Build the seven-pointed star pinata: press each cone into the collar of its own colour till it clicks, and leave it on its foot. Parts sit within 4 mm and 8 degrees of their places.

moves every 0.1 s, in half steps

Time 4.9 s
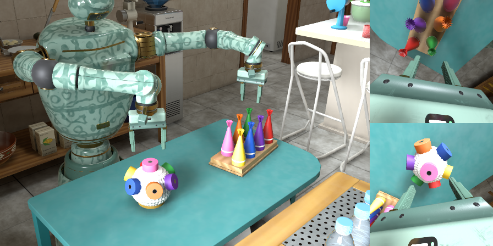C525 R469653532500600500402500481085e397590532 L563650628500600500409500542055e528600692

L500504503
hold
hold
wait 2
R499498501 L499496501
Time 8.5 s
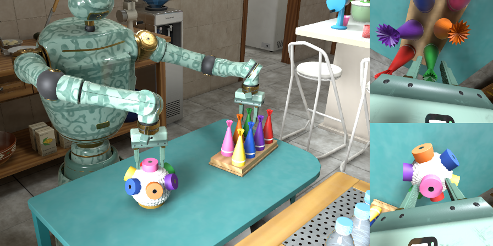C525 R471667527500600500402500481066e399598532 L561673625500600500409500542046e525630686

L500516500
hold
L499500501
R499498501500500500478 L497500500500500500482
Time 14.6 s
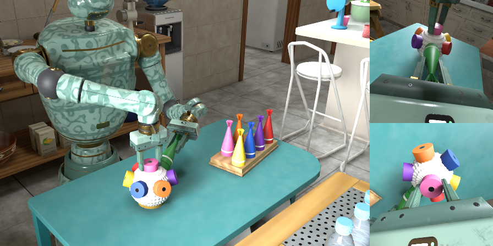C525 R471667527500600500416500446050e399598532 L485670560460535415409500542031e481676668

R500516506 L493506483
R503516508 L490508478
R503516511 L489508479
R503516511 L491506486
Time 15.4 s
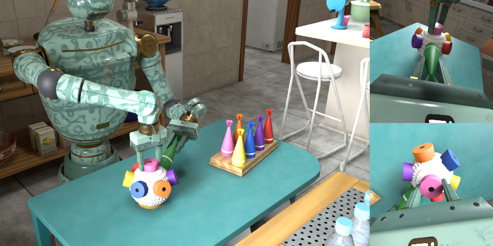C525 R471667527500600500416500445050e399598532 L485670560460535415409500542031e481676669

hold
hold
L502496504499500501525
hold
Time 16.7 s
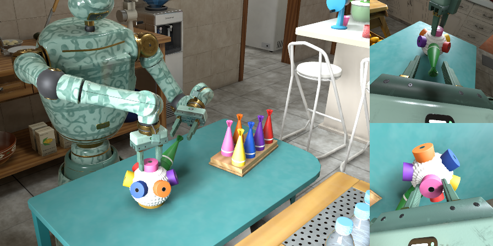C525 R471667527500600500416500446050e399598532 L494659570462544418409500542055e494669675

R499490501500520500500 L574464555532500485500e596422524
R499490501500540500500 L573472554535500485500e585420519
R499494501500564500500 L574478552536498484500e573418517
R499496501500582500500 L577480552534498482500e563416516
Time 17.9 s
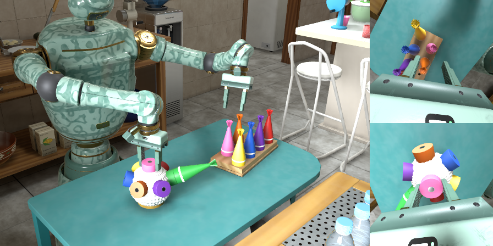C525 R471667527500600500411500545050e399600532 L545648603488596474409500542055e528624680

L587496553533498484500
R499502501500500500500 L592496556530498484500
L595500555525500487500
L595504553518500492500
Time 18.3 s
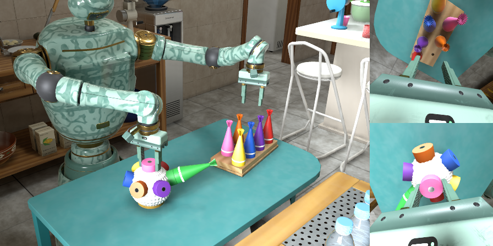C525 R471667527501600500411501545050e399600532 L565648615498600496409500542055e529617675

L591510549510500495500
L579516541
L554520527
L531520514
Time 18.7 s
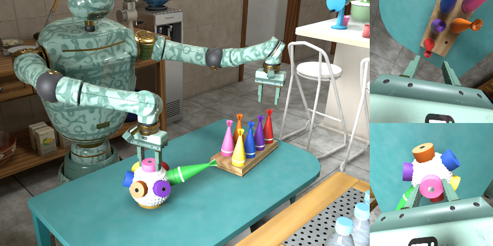C525 R471667527501600500411501545050e399600532 L581651624499600500409499542055e530617670

L512514505
hold
hold
hold
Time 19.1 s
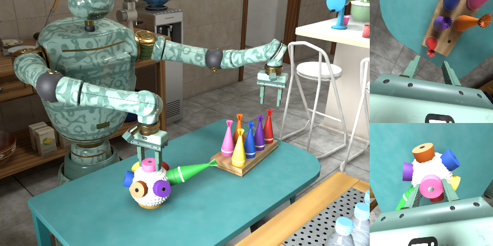C525 R471667527501600500411501545050e399600532 L583653624500600500409500542055e529618669

hold
hold
L498510496
L497524492
L494548486
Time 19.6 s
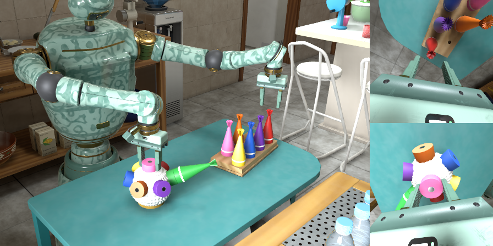C525 R471667527501600500411501545050e399600532 L582655623500600500409500542055e529619669

L493566483
L495578488
L498576496500500500491
L500558500
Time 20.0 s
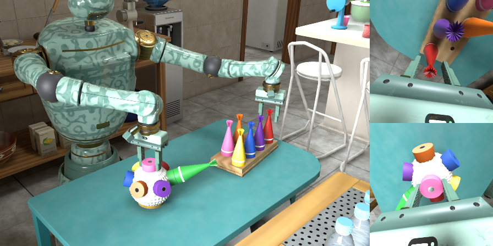C525 R471667527500600500411501545050e399600532 L581671621500600500409500542046e527626668

L499534499
L499514499
hold
hold
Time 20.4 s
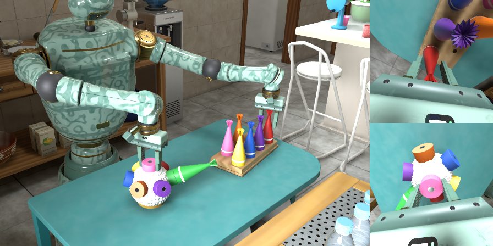C525 R471667527501600500411501545050e399600532 L581676621500600500409500542046e527628668

L499498501500500497482
hold
L499498501500500500500
L500498500
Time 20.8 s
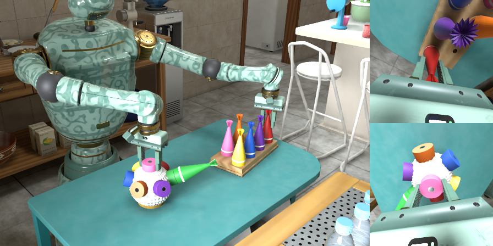C525 R471667527501600500411501545050e399600532 L581676621500600500409501542031e527629669

L500496500
L500486500
L500468500
L497440500
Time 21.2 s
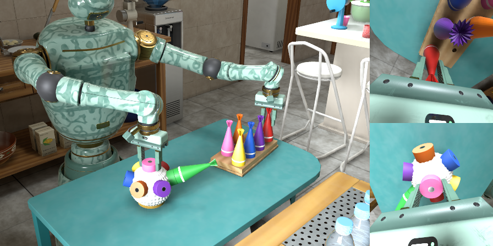C525 R471667527501600500411501545050e399600532 L582673621500600500409500542031e527627668

L497416500496500502500
L497400497492500503500
L497392497488500508500
L493390493481500510500
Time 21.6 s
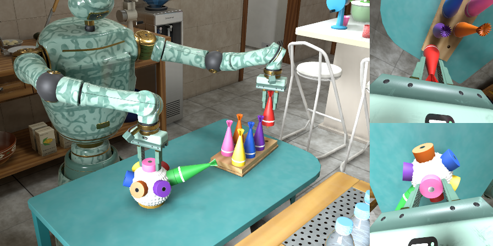C525 R471667527501600500411501545050e399600532 L581652620498600494409500542031e529618669

L487394488474500511500
L469414475471502514500e505458521
L448436459471502514500
L427464443468500515500
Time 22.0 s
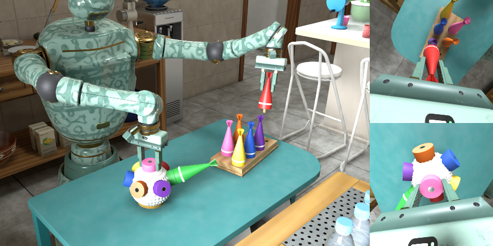C525 R471667527501600500411501545050e399600532 L575634615489596475409500542031e531610672

L411484432467500516500
L405504429466502518500
L404516428463502518500
L405524429463502518500
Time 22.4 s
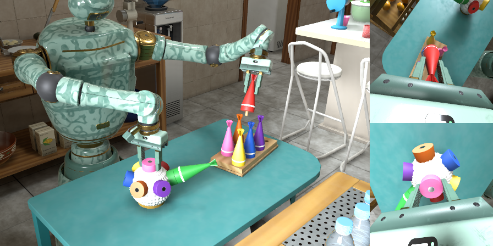C525 R471667527501600500411501545050e399600532 L556633601478585452409500542031e529618680

L407528430464500516500e479568521
Re500508500 L408534432464500516500
L408538435463502518500
L410542436463502518500
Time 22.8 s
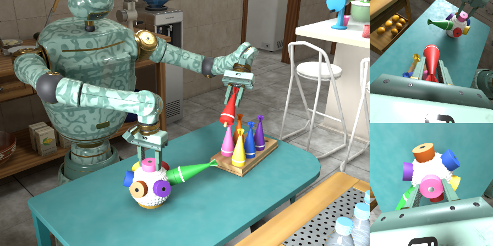C525 R471667527501600500411501545050e399601532 L537640587468567433409500543031e524633683

L410544439464502516500
R499502499 L412546443465502515500
L415548445468500515500e437594484
L418552448475500513500e432588477
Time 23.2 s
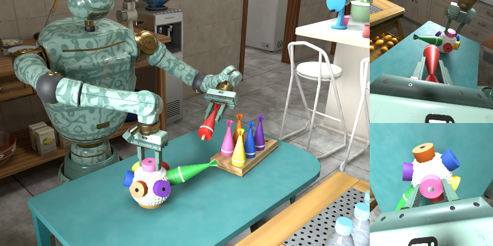C525 R471667527501600500411501545050e399601532 L518649575462544419410500543031e513652681

L419558452482500508500
L424560459489500503500
L433558467
L452544479
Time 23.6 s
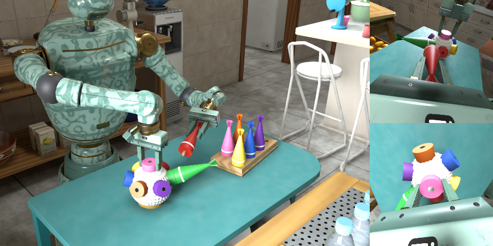C525 R471667527501600500411501545050e399601532 L502662566460535415410500543031e501665677

L471530490
L487514497
hold
hold
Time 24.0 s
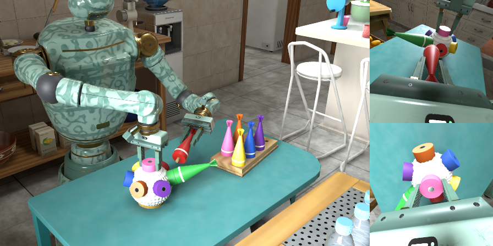C525 R471667527501600500411501545050e399601532 L499666564460535415409500543031e498667676

L500500500
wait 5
L500500500
hold
L500500500
hold
hold
R499508499 L492500503
R499514499 L482500505
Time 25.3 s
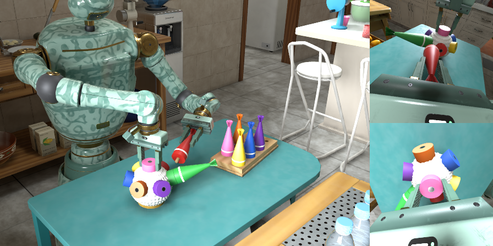C525 R471667527501600500411501545050e399601532 L498666565460535415409500543031e497667676

L466502508500502500500
L457504510501504501500
L461506505e482512505
L469506499
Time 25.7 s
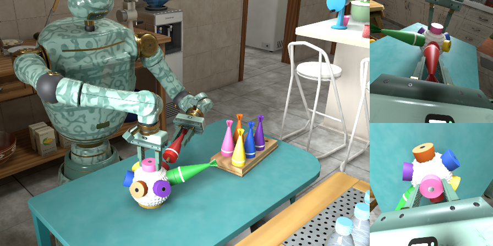C525 R471667527501600500411501545050e399601532 L490667566459536416410500544031e494669679

L481506491
L489506488
L492506485
L493506483
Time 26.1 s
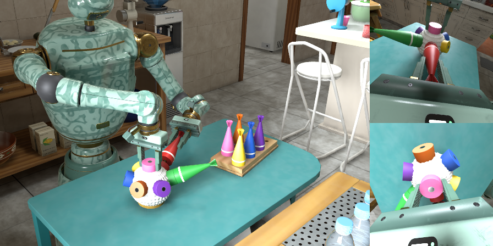C525 R471667527501600500411501545050e399601532 L487668564459536416410500544031e492670677

L493506481
L492508479
R499514501 L490508478
R500514503 L490508478
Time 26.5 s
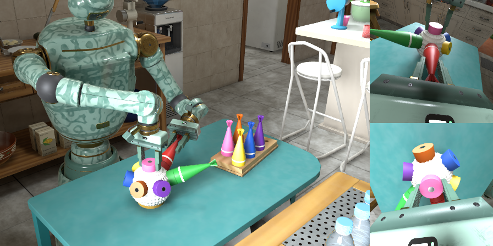C525 R471667527500600500411501545050e399601532 L485670560459536416410500544031e491671673

R503514505 L492506482
R503514508 L489508479
hold
L491504486
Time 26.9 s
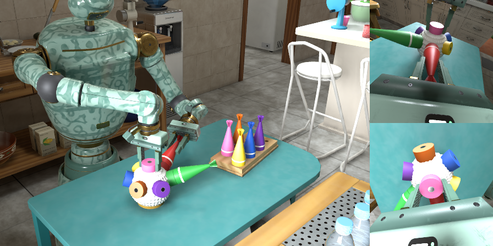C525 R471667527500600499411501545050e399601532 L485670559459536416410500544032e491671672

R503512505 L496498502
R500512503 L502494515
L504492517
R499512499 L503492511
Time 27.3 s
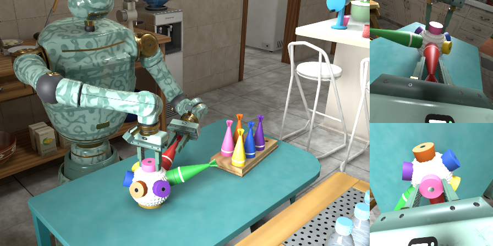C525 R471667527501600500410501544050e399601532 L485670560459536416410500544031e492671673

hold
hold
L500498503500500500525
hold
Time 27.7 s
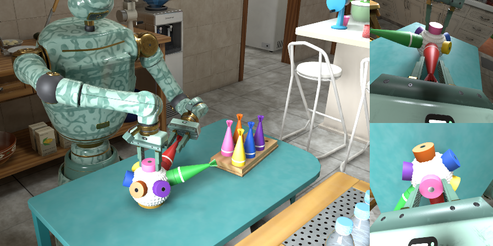C525 R471667527501600500410501544050e399601532 L486669561459536416410500544050e492671674

hold
hold
R499510499 L503498500
R499504499 L505492507
R499498499 L509482514504500498500
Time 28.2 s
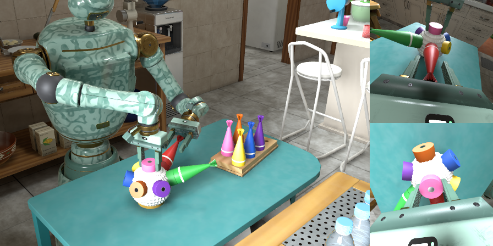C525 R471667527501600500411501545050e399601532 L486669562459536416410500544055e492670675

R499496499 L520464523512500495500
L529450528519500490500e560458502
L534452528526500489500
L538462523530500487500
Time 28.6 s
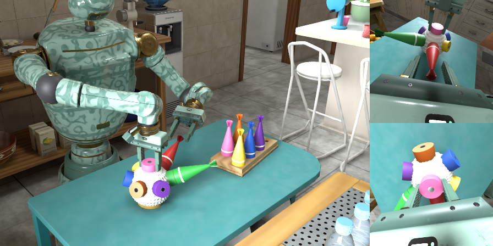C525 R471667527501600500411500545050e398601532 L492660567461549422410499544055e504662675

R500492500 L541468520533498484500
R500488500500504500500 L544472520533498484500
R499488501500518500500 L548476518533500484500
R499490501500538500500 L549478517533500484500
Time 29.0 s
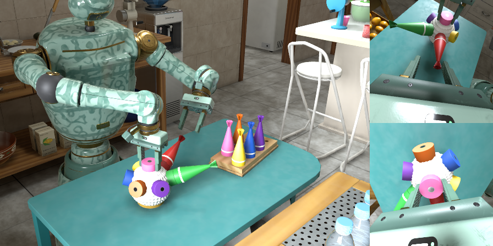C525 R471667527500600500413500550050e398601532 L501654571469571436410499543055e517647671

R500494503500564500500 L549480517533498484500
R500494503500582500500 L552482517532498485500
R499494501500590500500 L555482517532498485500
R499494501500588500500 L555484517533498484500
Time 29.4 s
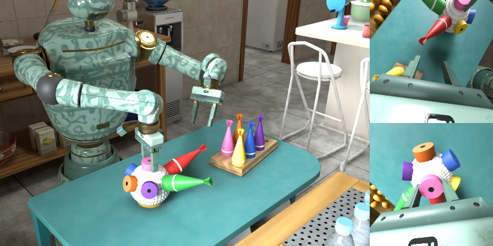C525 R471666527500600500453500589050e398602532 L512651574478587455410499543055e525633665

R499494501500574500500 L553488515533500484500
R499496501500552500500 L555488514533500484500
R499500501500528500500 L557490514533498484500
R499504501 L557492514533498484500
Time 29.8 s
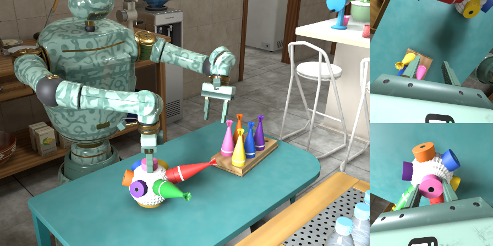C525 R471667527500600500493500600050e398603531 L525649576489597478409499542055e527622656

R499502501 L566494513533500484500
L579496511530500484500
L583506507521498489500
L577516504e490506469
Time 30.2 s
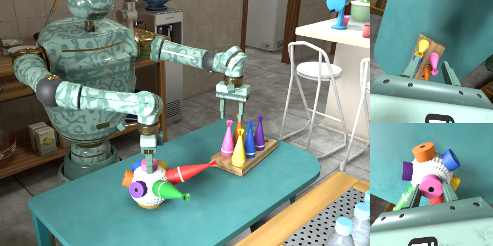C525 R471667527500600500493500600050e398603531 L540648578499600499409499542055e527614648

L554522503503500497500e490518481
L527524503
L508514500
L501504501
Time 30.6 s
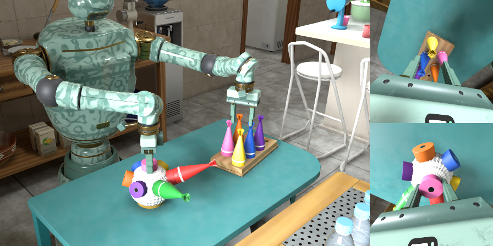C525 R471667527500600500493500600050e398603531 L548653578500600500409500542055e525617645

hold
hold
hold
L497510497
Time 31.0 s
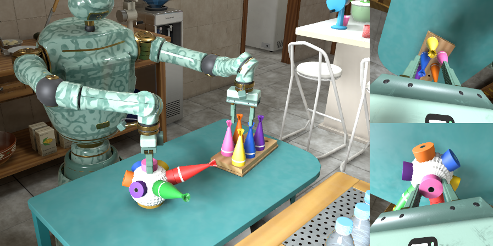C525 R471667527500600500493500600050e398603531 L548653579500600500409500542055e525617645

L495524493
L492548491
L490566491
L493576493
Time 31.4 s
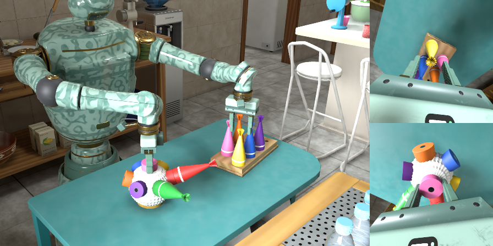C525 R471667527500600500493500600050e398603531 L547662577500600500409500542055e524622644

L497574497500500500491
L499558499
L499534501
L499514501
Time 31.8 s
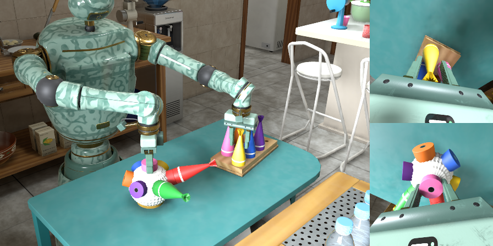C525 R471667527500600500493500600050e398603531 L546675576500600500409499542046e521629644

hold
hold
L500498500499500499482
hold
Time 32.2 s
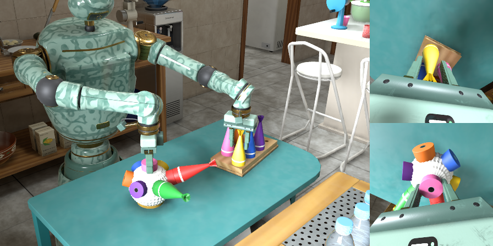C525 R471667527500600500493500600050e398603532 L546676576500600500409500542032e521629644

hold
hold
L499496501
L499486501
L499472501
